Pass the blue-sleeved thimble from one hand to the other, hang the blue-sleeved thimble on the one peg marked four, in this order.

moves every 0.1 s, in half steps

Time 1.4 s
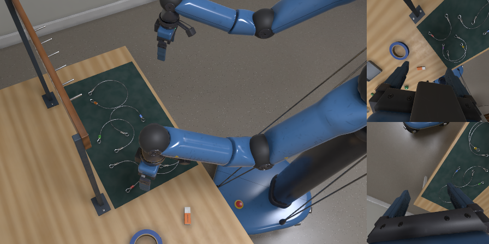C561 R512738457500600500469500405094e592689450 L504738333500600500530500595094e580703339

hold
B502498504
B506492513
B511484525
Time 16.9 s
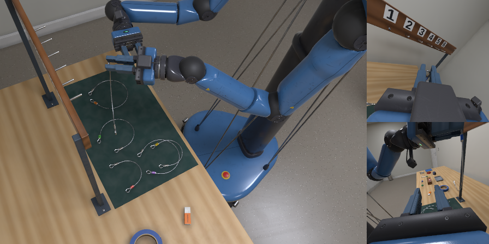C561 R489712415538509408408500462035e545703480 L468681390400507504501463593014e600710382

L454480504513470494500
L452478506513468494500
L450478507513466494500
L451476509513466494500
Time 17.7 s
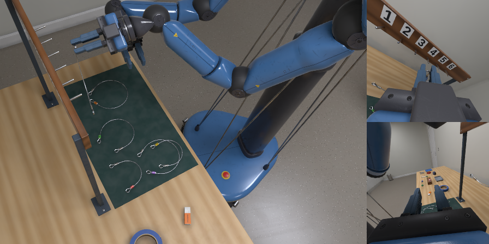C561 R489712415538509408408500462035e545703480 L447672394410519462458448575014e569698395

L484492504504490497500
hold
L500498500
L502498500500500500500
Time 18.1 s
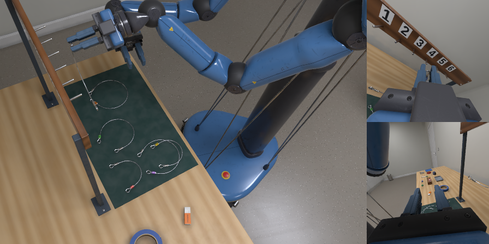C561 R489712415538509408408500462035e545703480 L446671394411520459455448573014e566696397

hold
hold
hold
L489500491
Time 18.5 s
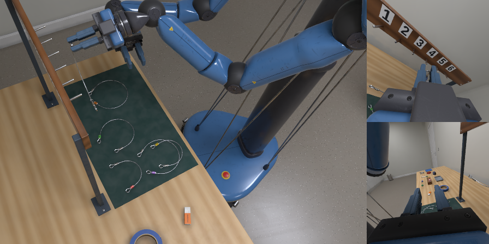C561 R489712415538509408408500462035e545703480 L445672394411520459455448573014e566696397

L477502481
L471504478
L469506480
L474504483
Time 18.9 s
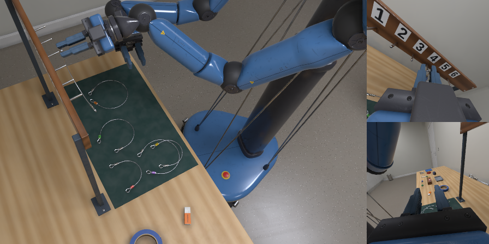C561 R489712415538509408408500462035e545703480 L439673390411520459455448573014e562694395

L480502489
L485502490
L485502490
L487502490
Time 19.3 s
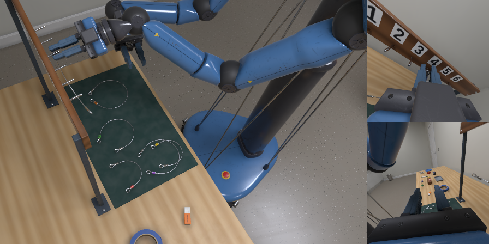C561 R489712415538509408408500462035e545703480 L435673387411520459455448573014e560692394

L489504491
L494504497
hold
hold
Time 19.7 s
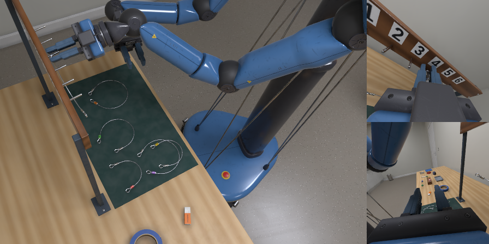C561 R489712415538509408408500462035e545703480 L434674387411520459455448573014e559691394

hold
hold
hold
L500498498500500500522
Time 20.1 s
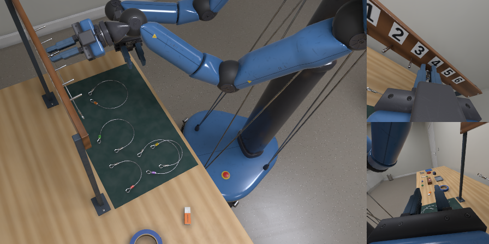C561 R489712415538509408408500462035e545703480 L434674387411520459455448573014e559691394

hold
hold
hold
hold
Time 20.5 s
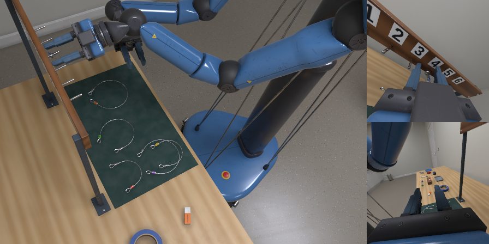C561 R489712415538509408408500462035e545703480 L434674387411520459455448573036e559691394

hold
L506500503
L519500509
L541496521
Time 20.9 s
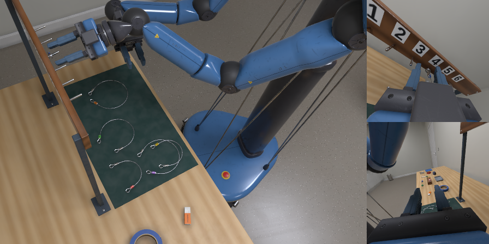C561 R488713415538509408408500462035e545703480 L437674388411520459455448573036e560692394

L565492532
L580492538
L584492539
L571494533
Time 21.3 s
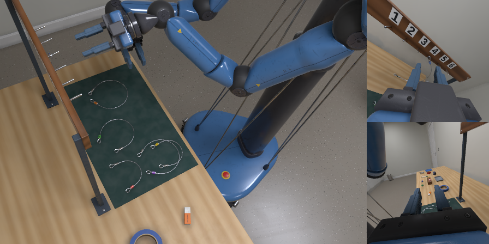C561 R489712415538509408408500462035e545703480 L454672396411520460455448573036e571699396

L549496522
L526498511
hold
hold
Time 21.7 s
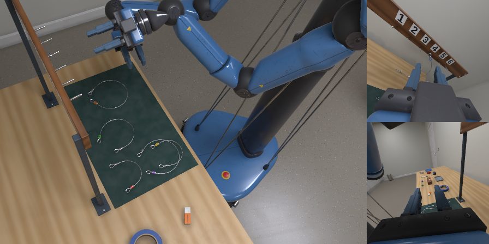C561 R489712415538509408408500462035e545703480 L459672398411520459455448573036e575701397

L500500500
hold
hold
hold
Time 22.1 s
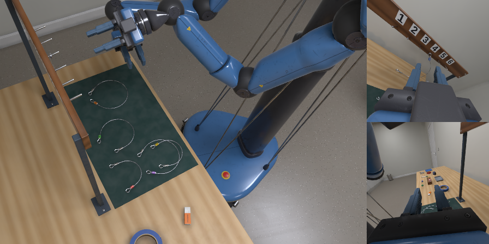C561 R489712415538509408408500462035e545703480 L459672398411520459455448573036e575701397

L502500500
hold
hold
hold
